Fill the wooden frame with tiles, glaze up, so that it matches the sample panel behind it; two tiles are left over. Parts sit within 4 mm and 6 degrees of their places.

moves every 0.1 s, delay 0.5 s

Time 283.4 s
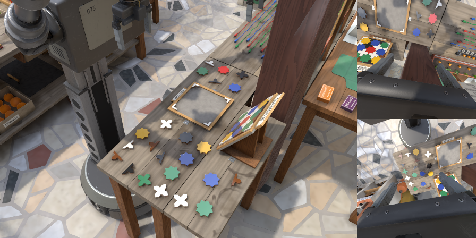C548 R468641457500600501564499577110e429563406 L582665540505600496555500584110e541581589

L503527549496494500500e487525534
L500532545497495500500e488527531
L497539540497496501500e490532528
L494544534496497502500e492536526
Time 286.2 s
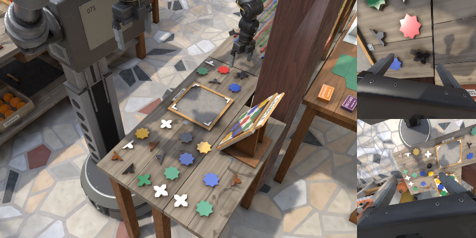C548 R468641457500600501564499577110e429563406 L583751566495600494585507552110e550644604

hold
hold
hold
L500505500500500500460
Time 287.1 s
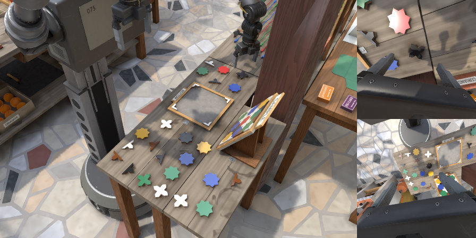C548 R468641457500600501564499577110e429563406 L588750565500600500591500542110e554641598

L499509500
hold
L499500500
L500500500
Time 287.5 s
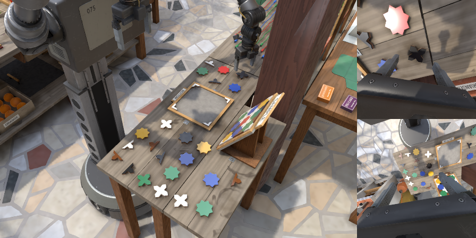C548 R468641457500600501564499577110e429563406 L588758565500600500591500542080e555645594

hold
L500503500500499501500
L500509501
L499514502500499500500
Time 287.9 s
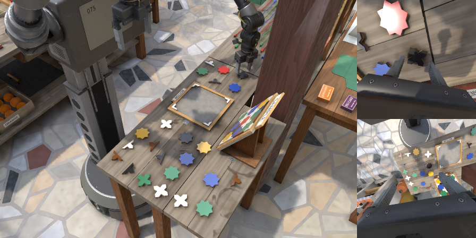C548 R468641457500600501564499577110e429563406 L588763565500600500591500542061e555648593

L500513501
L500510500
L500505500
L499503500
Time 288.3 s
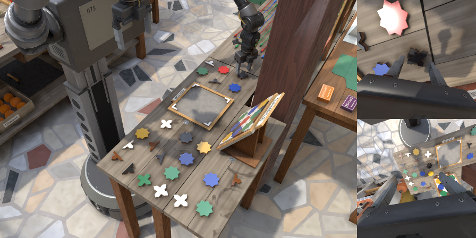C548 R468641457500600501564499577110e429563406 L588764565499600500590500543061e556648592

hold
hold
hold
L500499500500500500475
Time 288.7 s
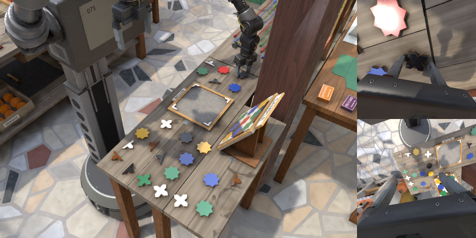C548 R468641457500600501564499577110e429563406 L588768566500600500590500543061e556652590

hold
hold
hold
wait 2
L500497500
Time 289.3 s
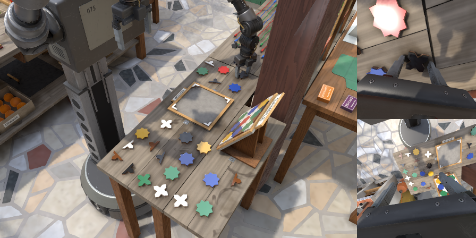C548 R468641457500600501564499577110e429563406 L588769566500600500590500543061e556652590

L500490500
L495483495
L485478488500501500500
L474478478500503500500e499484508
L464482470500504500500
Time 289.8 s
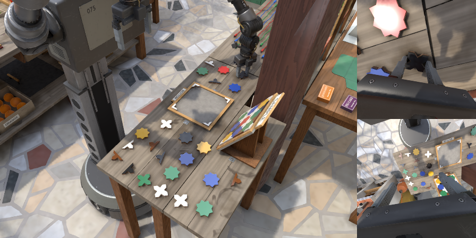C548 R468641457500600501564499577110e429563406 L588769566500600500590500543047e556652590

L457487464500505501500
L455491461500505501500
L455494462500505501500
L455497462500505500500e509503477
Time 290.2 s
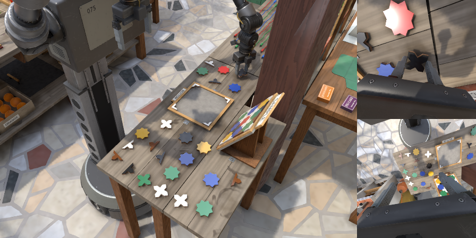C548 R468641457500600501564500577110e429563406 L585762563500600500591500542047e555649593

L455498462500505500500e510505472
L454498462500505501500e510508466
L453500462500505501500e510510461
L454501462500505500500
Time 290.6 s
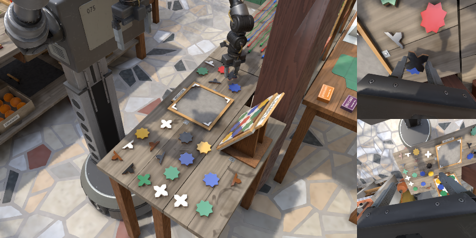C548 R468641457500600501564500577110e429563406 L567757548500600500593500536047e556646593

L454503462500505500500
L454504461500505501500
L457506464500505501500e500517445
L461508467500505500500e496517445
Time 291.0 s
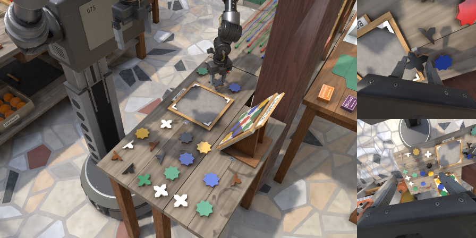C548 R468641457500600501564500577110e429563406 L549756533500600500596500529047e559648582

L469510474499504500500e494515457
L479511482499503500500e493514472
L488509491
L495504497
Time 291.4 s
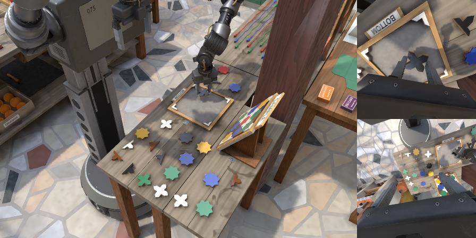C548 R468641457500600501564500577110e429563406 L530757517500600500597500523047e562654562

hold
L500500500
hold
hold
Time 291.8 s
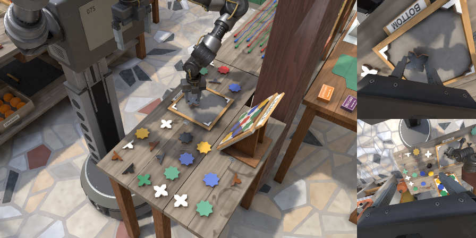C548 R468641457500600501564499577110e429563407 L519762508500600500598500518047e560661544

L500502500501500500500
L500504500
L500505500
L500504500
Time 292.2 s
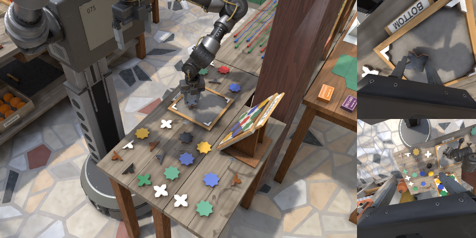C548 R468641457500600501564500577110e429563406 L518762507500600499598500517047e559662542

L500504500
L500505500
L500505500
L500505500
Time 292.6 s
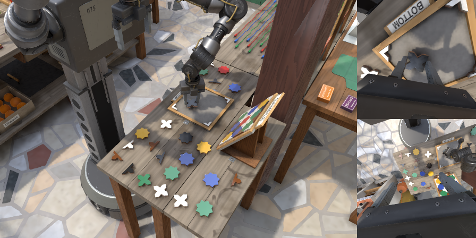C548 R468641457500600501564499577110e429563406 L518763507500600500598500517047e559663542

L500504500
hold
hold
L500500500
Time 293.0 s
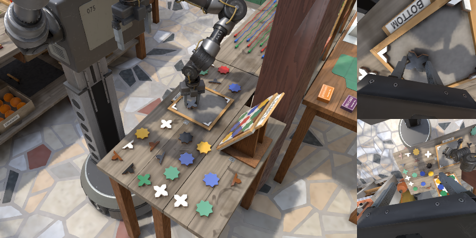C548 R468641457500600501564499577110e429563406 L518765507500600500598500517047e558664542

hold
hold
L500500500500500500510
L500500500500500500507
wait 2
L500496500
L500488500
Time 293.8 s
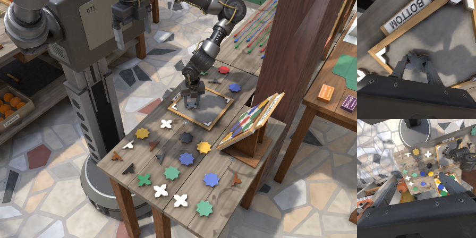C548 R468641457500600501564499577110e429563406 L518767507500600500598500517047e558665542

L502483507500501500500
L506482520500504500500
L512484535500508500477
L516488546500512500500
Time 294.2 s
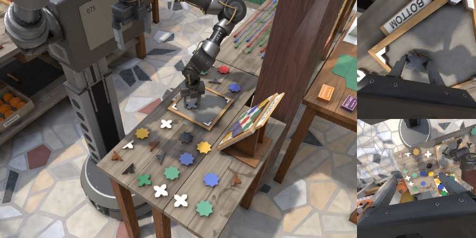C548 R468641457500600501564499577110e429563406 L518767507500600500598500517054e558665542

L519492553500515500500e502483564
L520495556500516500500e496483569
L519496555500515500500e490483571
L519498555500515500500e483484570
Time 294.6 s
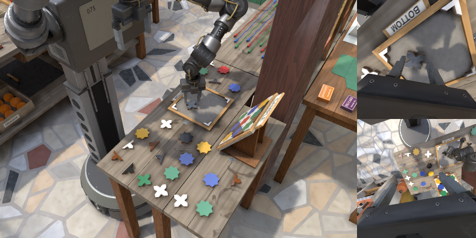C548 R468641457500600501564499577110e429563406 L519761511500600500599500515054e560661546

L519499555500516500500e477485569
L519500555500516500500e471488567
L520501556500516500500
L520501556500516500500
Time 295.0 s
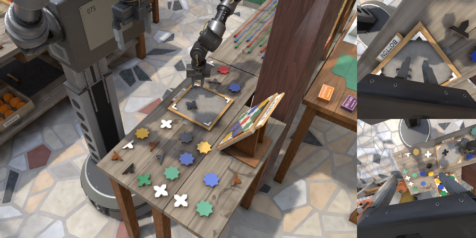C548 R468641457500600501563500577110e429563406 L527757531500600500600500496031e561654571

L520503555500516499500
L519504555500516499500
L518506551500516500500
L516507546500516500500
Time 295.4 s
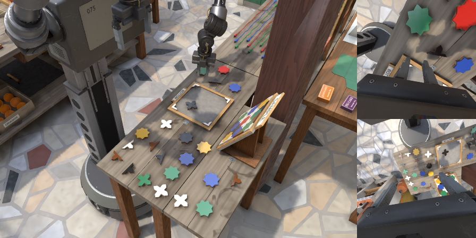C548 R468641457500600501564499577110e429563406 L535757553500600500597500474031e552649599

L514509537500514500500
L509511525500509500500
L505509514500505499500
hold
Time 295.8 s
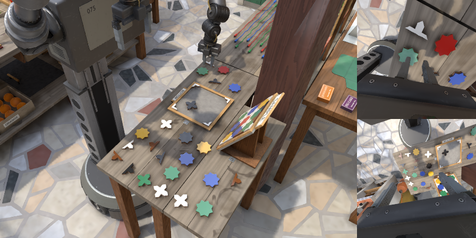C548 R468641457500600501564499577110e429563406 L543758576500600500589500454031e539643619

L500501501
hold
hold
L500506499
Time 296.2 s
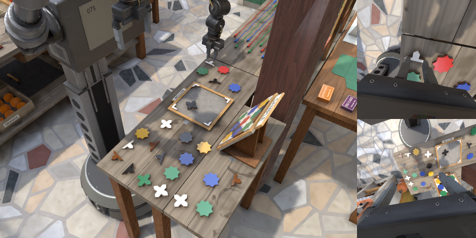C548 R468641458500600501564499577110e429563406 L549762591500600500578500438031e534641624

L500512498
L500514498
L500511500
L500508500
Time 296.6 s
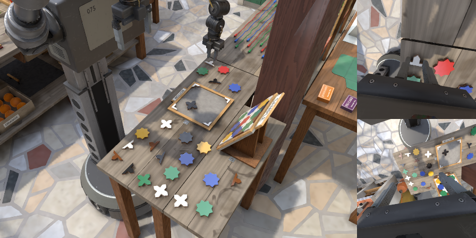C548 R468641457500600501564499577110e429563406 L549763593500600500577500437031e534641624

hold
L500501500
hold
L500500499500500501477
